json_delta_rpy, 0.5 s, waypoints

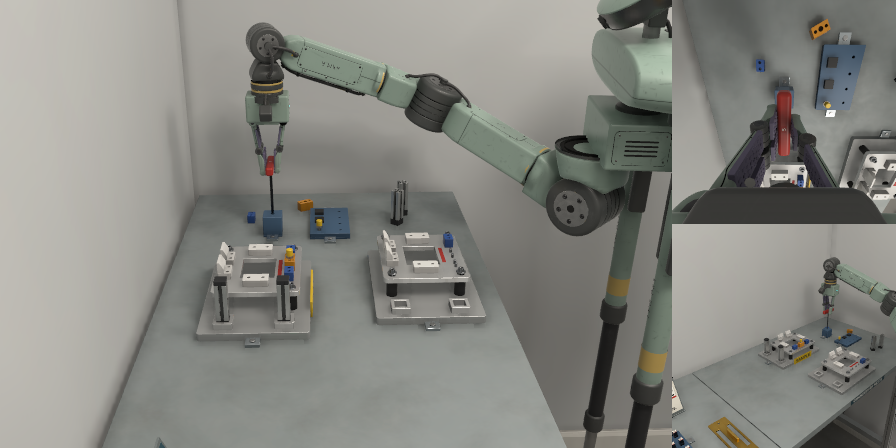R 838 -94 155, 0 0 -100, -99 -14 0, 14. Base. Camera 527 1350 669, 11 -91 -40, -99 -12 -1

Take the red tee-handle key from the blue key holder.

{"arm": {"position": {"x": -5.8, "y": 3.5, "z": 13.0}, "rotation": {"roll": -0.3, "pitch": 0.0, "yaw": 36.6}, "grip": 0.00}, "base": {"forward": 0.0, "left": 0.2, "turn_left": 0.0}}
